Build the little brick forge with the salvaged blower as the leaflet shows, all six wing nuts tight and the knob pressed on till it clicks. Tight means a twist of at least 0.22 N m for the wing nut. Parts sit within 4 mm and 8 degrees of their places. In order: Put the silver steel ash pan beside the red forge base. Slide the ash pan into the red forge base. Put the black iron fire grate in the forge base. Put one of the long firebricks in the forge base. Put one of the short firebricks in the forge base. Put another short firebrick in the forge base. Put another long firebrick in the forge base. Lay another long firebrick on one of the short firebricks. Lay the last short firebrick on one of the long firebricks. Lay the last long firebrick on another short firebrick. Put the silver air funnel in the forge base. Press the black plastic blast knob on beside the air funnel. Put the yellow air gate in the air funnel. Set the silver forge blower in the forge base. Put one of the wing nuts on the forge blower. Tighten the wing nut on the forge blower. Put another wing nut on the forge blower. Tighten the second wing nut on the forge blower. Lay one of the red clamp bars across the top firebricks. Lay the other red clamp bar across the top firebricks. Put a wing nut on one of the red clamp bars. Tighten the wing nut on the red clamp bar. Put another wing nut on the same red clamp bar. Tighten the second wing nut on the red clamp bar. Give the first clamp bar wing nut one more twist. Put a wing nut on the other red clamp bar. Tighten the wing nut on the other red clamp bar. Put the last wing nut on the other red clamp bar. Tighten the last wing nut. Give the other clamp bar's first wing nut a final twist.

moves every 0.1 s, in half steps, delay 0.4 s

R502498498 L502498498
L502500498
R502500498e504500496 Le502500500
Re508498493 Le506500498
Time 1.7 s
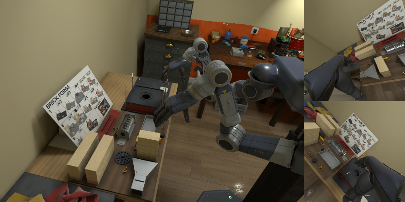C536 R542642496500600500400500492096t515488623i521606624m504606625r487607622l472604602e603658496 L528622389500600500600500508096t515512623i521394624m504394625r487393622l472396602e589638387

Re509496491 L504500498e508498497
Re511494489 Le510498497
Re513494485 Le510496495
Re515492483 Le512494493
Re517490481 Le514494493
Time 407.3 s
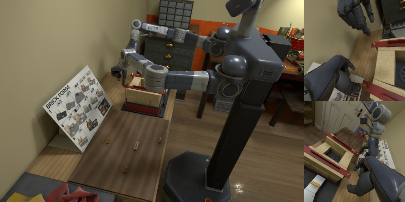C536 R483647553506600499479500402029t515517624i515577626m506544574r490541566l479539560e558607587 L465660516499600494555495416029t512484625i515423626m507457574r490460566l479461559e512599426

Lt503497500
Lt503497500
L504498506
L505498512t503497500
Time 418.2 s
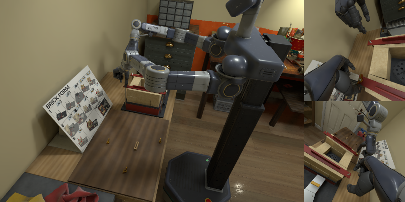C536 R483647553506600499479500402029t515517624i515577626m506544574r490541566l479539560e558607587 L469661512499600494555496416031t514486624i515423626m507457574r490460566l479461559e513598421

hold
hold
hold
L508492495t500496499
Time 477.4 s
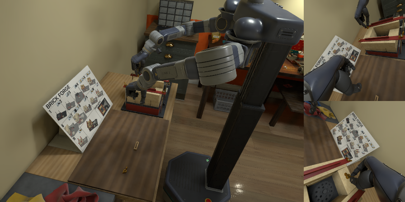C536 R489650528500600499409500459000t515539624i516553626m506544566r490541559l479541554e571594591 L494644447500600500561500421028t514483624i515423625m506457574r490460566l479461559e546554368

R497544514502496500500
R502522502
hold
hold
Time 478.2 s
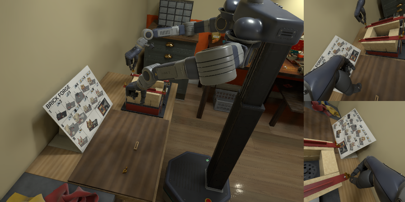C536 R479655549500600500416500446000t515539625i516553626m506544566r490541559l479541554e573596592 L494644447500600500561500421028t514483624i515423625m506457574r490460566l479461559e546554368

R502506498
R502504500
R502506500
R502508500
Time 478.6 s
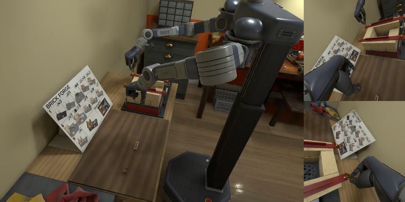C536 R479655549500600496416498446000t515539625i516553626m506544566r490541559l479541554e573597591 L494644447500600500561500421028t514483624i515423625m506457574r490460566l479461559e546554368

R502508500
R502508500
R504508500
R504506500
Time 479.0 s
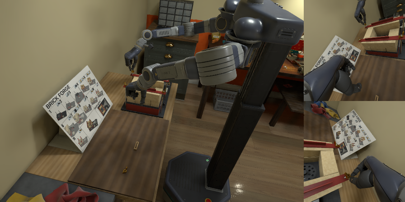C536 R478656549500600496416498446000t515539625i516553626m506544566r490541559l479541554e573597591 L494644447500600500561500421028t514483624i515423625m506457574r490460566l479461559e546554368

R502504500
R502502500
R502500500
hold
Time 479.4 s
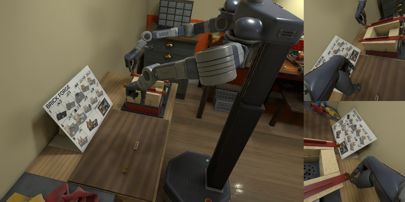C536 R479658549500600495416498446000t515539625i516553626m506544566r490541559l479541554e573598590 L494644447500600500561500421028t514483624i515423625m506457574r490460566l479461559e546554368

hold
Rt500503499i500497499
Rt500501500i500501500
Rt500498500i500502500
Rt500497500i500503500
Rt500496500i499504500
Rt500493500i499508500m500500502r500500502l500499501
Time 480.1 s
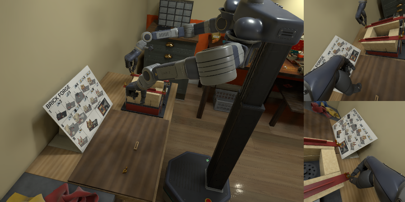C536 R479659549500600496416498446000t515538625i516553626m506544566r490541559l479541554e573599590 L494644447500600500561500421028t514483624i515423625m506457574r490460566l479461559e546554368

Rt500486500i499515500m500499503r500499503l500498503
Rt500483499i499519499m500498504r500498503l500499504
Rm500499504r500499503l500500504
Ri500508500m500500502l500500502
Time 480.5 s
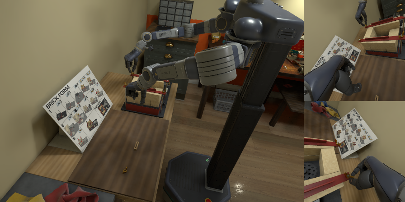C536 R478659549500600496416498446000t515535625i516557626m506544566r490541559l479541554e573599590 L494644447500600500561500421028t514483624i515423625m506457574r490460566l479461559e546554368

Rm500502503r500500502l500500502
Rm500501503r500500502
hold
Rr500501501
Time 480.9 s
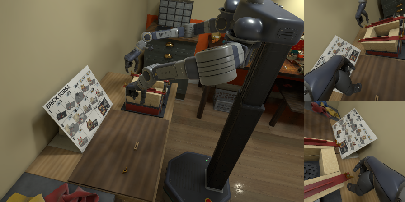C536 R479659549500600496416498446025t515518624i515575625m506542571r490540563l478539558e573599590 L494644447500600500561500421028t514483624i515423625m506457574r490460566l479461559e546554368

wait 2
R501500490
R499500482
R500500476
R502500474
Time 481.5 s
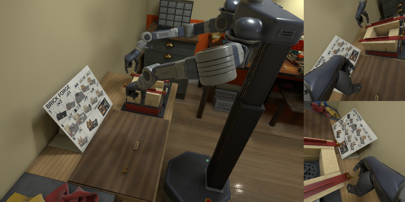C536 R479659549500600496416498446028t515517624i515577626m506543574r490540566l478539560e573599590 L494644447500600500561500421028t514483624i515423625m506457574r490460566l479461559e546554368

R504500476
R505500482
R503498486
R501498488
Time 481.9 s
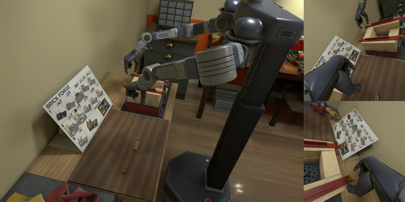C536 R478660546500600496416498446028t515517624i515577626m506543574r490540566l478539560e572599589 L494644447500600500561500421028t514483624i515423625m506457574r490460566l479461559e546554368

R499498490
R497500492
R495498490
R495498490e486492495
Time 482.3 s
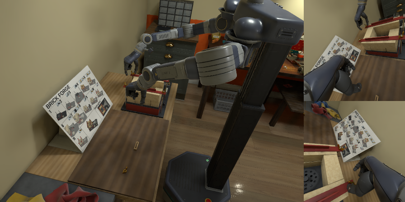C536 R478660542500600496416498446028t515517624i515577626m506543574r490540566l478539560e571599588 L494644447500600500561500421028t514483624i515423625m506457574r490460566l479461559e546554368

R491500491t502504501
R489500493t502505501
R488498495t502507500
R488498497
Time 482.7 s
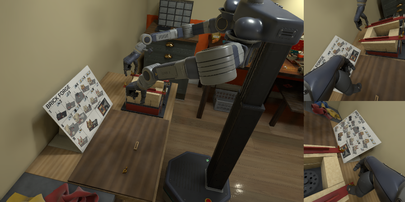C536 R477660540500600496416498446031t514514624i515577626m506543574r490540566l478539560e569599587 L494644447500600500561500421028t514483624i515423625m506457574r490460566l479461559e546554368

R486498501t500508499
R486498505t499507499
R489498509t498507499
R491498511
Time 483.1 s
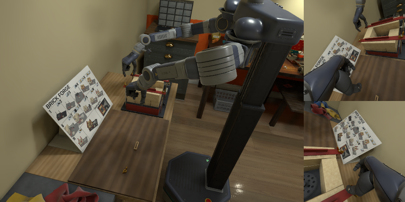C536 R475660538501600496416498446032t516513625i515577626m506543574r490540566l478539560e567598586 L494644447500600500561500421028t514483624i515423625m506457574r490460566l479461559e546554368

R493498513t497504500
R495498514t496502500
R499498518
R501500518t495499500
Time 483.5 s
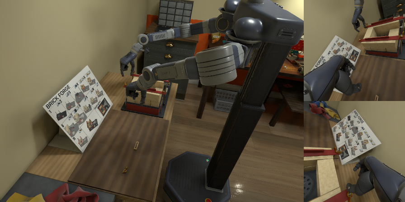C536 R472660539501600495416498446027t517518624i515577626m506543574r490540566l478539560e565598584 L494644447500600500561500421028t514483624i515423625m506457574r490460566l479461559e546554368

R505500518t495497500
R509500517t495496500
R511500515t495495500
R515502515t496494500
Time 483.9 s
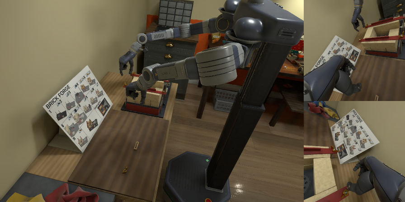C536 R471660541500600496416498446023t517522624i515577626m506543574r490540566l478539560e564598584 L494644446500600500561500421028t514483624i515423625m506457574r490460566l479461559e546554368

R517502513t496493500
R519502509t497492500
R520502505t498492500
R522502501t500492500
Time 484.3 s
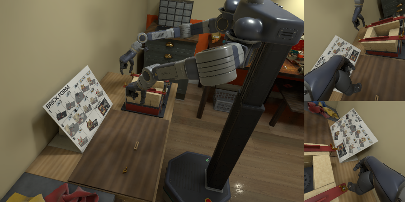C536 R471659544500600495416498446023t515522624i515577626m506543574r490540566l478539560e566598585 L494644446500600500561500421028t514483624i515423625m506457574r490460566l479461559e546554368

R522502499t502492500
R520500495e506496506
R515500489t504495501
R513500487t505497501
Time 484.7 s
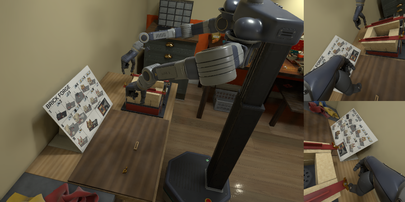C536 R474659545500600496416498446026t511519624i515577626m506543574r490540566l478539560e568599587 L494644447500600500561500421028t514483624i515423625m506457574r490460566l479461559e546554368

R511500485
R507500485t506500500
R505500484t506502500
R501498484t506503500
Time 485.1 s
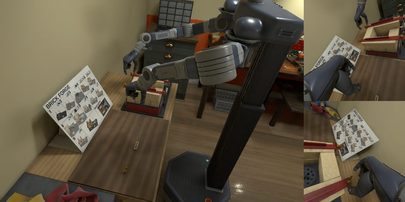C536 R477660545500600496416498446032t511513624i515577626m506543574r490540566l478539560e571599588 L494644447500600500561500421028t514483624i515423625m506457574r490460566l479461559e546554368

R497498484t505504500
R493498484t505505500
R491498487t504507500
R491498491t503508500
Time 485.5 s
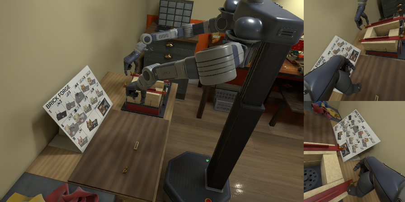C536 R478660542500600496416498446034t513511624i515577626m506543574r490540566l478539560e571599588 L494644447500600500561500421028t514483624i515423625m506457574r490460566l479461559e546554368

R494498494t501508500
Rt500508500
Rt499507500
hold
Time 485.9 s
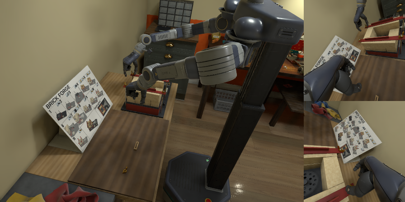C536 R477660539501600496416498446033t517512624i515577626m506543574r490540566l478539560e569599587 L494644447500600500561500421028t514483624i515423625m506457574r490460566l479461559e546554368

Rt498505499
Rt498504499
Rt497504499
Rt497503499
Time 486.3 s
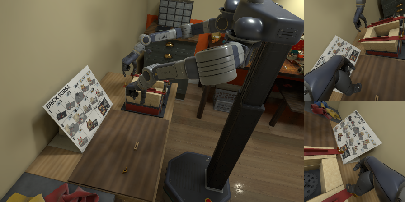C536 R476660539500600496416498446028t518517625i515577626m506543574r490540566l478539560e568599586 L494644447500600500561500421028t514483624i515423625m506457574r490460566l479461559e546554368

Rt497503499
Rt497502499
hold
R498498500
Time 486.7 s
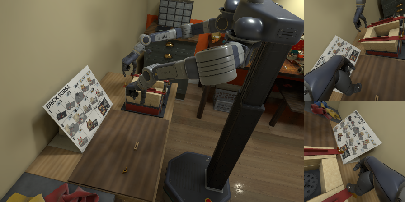C536 R476660539500600495416498446027t517518624i515577626m506543574r490540566l478539560e568599586 L494644447500600500561500421028t514483624i515423625m506457574r490460566l479461559e546554368

R492498501t497502500
R490498501t497502500
R488498503t497502500
R488498505t497502500
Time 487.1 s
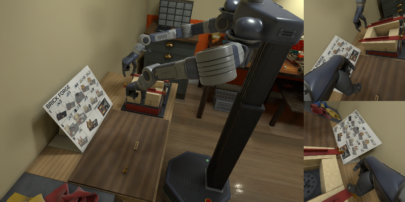C536 R476660538500600495416498446027t516518624i515577626m506543574r490540566l478539560e568599586 L494644447500600500561500421028t514483624i515423625m506457574r490460566l479461559e546554368

R488498507
R491498513
R493498515
R497498516
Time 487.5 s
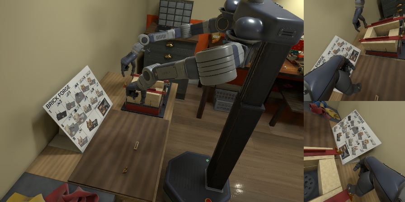C536 R473660539501600495416498446028t515517624i515577626m506543574r490540566l478539560e566599585 L494644447500600500561500421028t514483624i515423625m506457574r490460566l479461559e546554368

R501500518
R503500520
R507500518t496498500e502496506
R509502517t496497500e505496508
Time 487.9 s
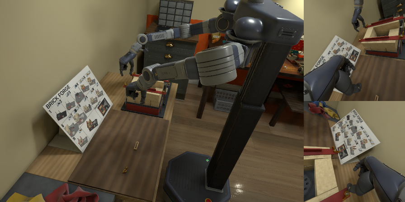C536 R471660540500600495416498446027t516518624i515577626m506543574r490540566l478539560e564599584 L494644446500600500561500421028t514483624i515423625m506457574r490460566l479461559e546554368

R513502517t496496500
R515502515t496495500
R519502511t497493500
R521502509t498492500
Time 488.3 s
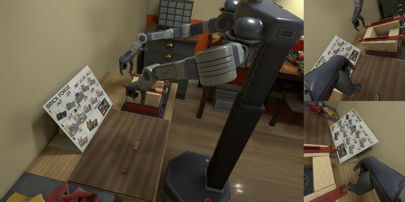C536 R471660543500600495416498446024t516521624i515577626m506543574r490540566l478539560e565598584 L494644446500600500561500421028t514483624i515423625m506457574r490460566l479461559e546554368

R520502505
R522502499t501492501
R522502497
R520502493t503494501
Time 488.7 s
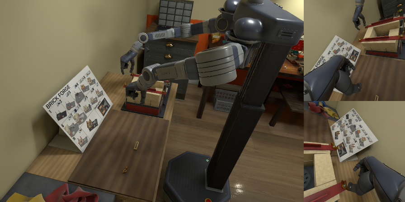C536 R473660545500600495416497446024t513521624i515577626m506543574r490540566l478539560e567599586 L494644446500600500561500421028t514483624i515423625m506457574r490460566l479461559e546554368

R515500489t504496500
R511498487t505497500
R509500485t506499500
R507500484
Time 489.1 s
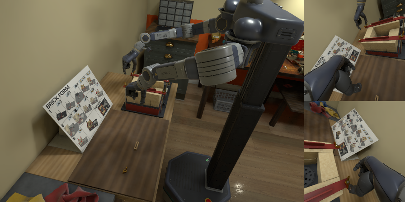C536 R476660545500600496416498446030t511516624i515577626m506543574r490540566l478539560e570599588 L494644447500600500561500421028t514483624i515423625m506457574r490460566l479461559e546554368

R503498484t506502500
R501498484t506503500
R497498484t505505500
R493498484
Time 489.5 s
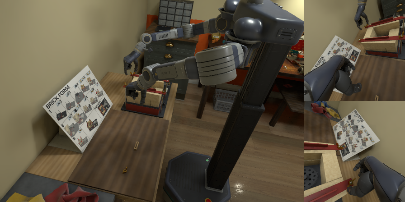C536 R478660543500600496416498446033t512512624i515577626m506543574r490540566l478539560e571599588 L494644447500600500561500421028t514483624i515423625m506457574r490460566l479461559e546554368

R489498487t503506500
R487498491t503507500
R488498495t502508500
R488498497t500508500
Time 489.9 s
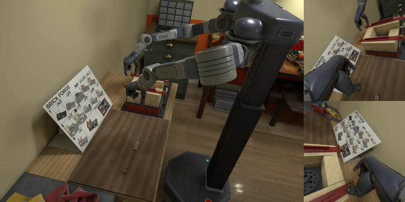C536 R478660540501600496416498446033t516512624i515577626m506543574r490540566l478539560e570600588 L494644447500600500561500421028t514483624i515423625m506457574r490460566l479461559e546554368

R486498501t499508499
R486498505t498507499e485492491
R488498507t497506499
R491500513t496504499
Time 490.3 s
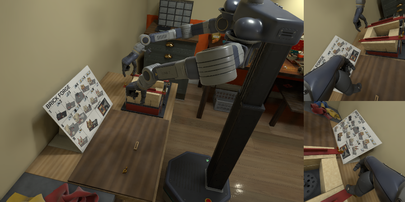C536 R475660539501600496416498446031t519514625i515577626m506543574r490540566l478539560e567599586 L494644447500600500561500421028t514483624i515423625m506457574r490460566l479461559e546554368

R495500514t495502500
R497498514t495501500
R499498516t495500500
R501500518t494499500
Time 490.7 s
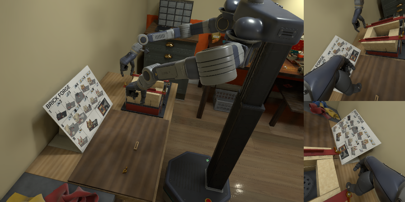C536 R472660539501600495416498446026t519519624i515577626m506543574r490540566l478539560e565598584 L494644446500600500561500421028t514483624i515423625m506457574r490460566l479461559e546554368

R505500518t494498500
R507500516t494496500
Rt495495500
Rt496494500
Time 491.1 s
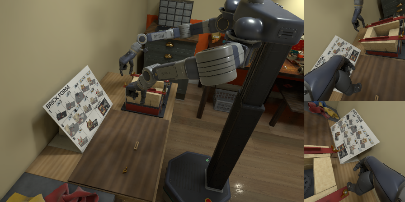C536 R471660541500600495416498446024t517521624i515577626m506543574r490540566l478539560e564598584 L494644446500600500561500421028t514483624i515423625m506457574r490460566l479461559e546554368

Rt497494500
Rt498493500
hold
Rt499494500
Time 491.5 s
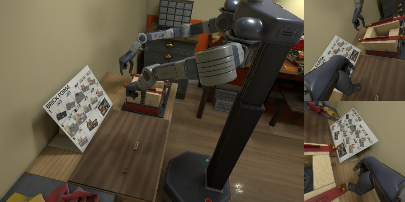C536 R471660544500600495416498446024t514521624i515577626m506543574r490540566l478539560e565599584 L494644446500600500561500421028t514483624i515423625m506457574r490460566l479461559e546554368

Rt500494500
hold
hold
Rt500495501
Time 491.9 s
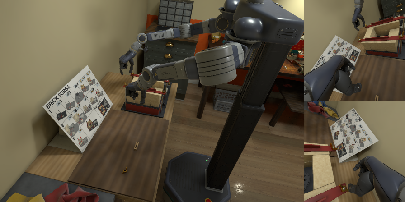C536 R471660544500600495416498446027t513518624i515577626m506543574r490540566l478539560e565599584 L494644446500600500561500421028t514483624i515423625m506457574r490460566l479461559e546554368

hold
Rt501495501
hold
Rt501496500
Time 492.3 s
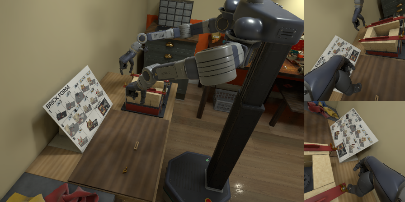C536 R471660544500600495416498446028t514517624i515577626m506543574r490540566l478539560e565599584 L494644447500600500561500421028t514483624i515423625m506457574r490460566l479461559e546554368

hold
Rt502497500
R510502505
R515502509
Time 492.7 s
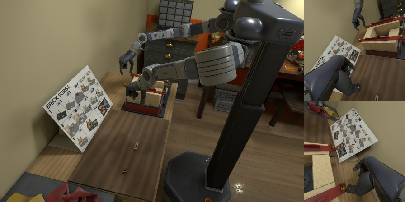C536 R471660544500600495416498446029t514516625i515577626m506543574r490540566l478539560e565599584 L494644447500600500561500421028t514483624i515423625m506457574r490460566l479461559e546554368

R519502509
R520502507
R520502505
R522502503
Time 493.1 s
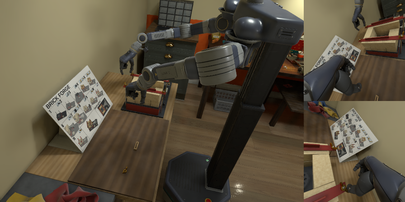C536 R471660545500600495416498446028t515517624i515577626m506543574r490540566l478539560e566599585 L494644447500600500561500421028t514483624i515423625m506457574r490460566l479461559e546554368

R522502499
R522502495t502494500
R519500489
R515500487t502497500e500496504
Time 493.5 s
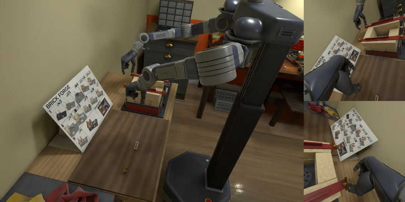C536 R474660546500600496416498446027t514518624i515577626m506543574r490540566l478539560e568599586 L494644447500600500561500421028t514483624i515423625m506457574r490460566l479461559e546554368

R511500487t503499500
R509500485
R507500484t504501501
R505500482t504502501
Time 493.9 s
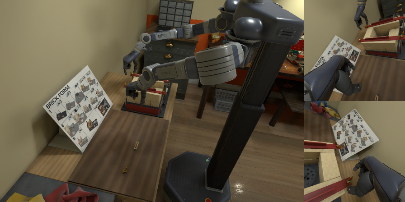C536 R477660545500600496416498446032t513513624i515577626m506543574r490540566l478539560e571600588 L494644447500600500561500421028t514483624i515423625m506457574r490460566l479461559e546554368

R501500482t504504500
R497500482t504505500
R493498484t504506500
R491498487t504506500
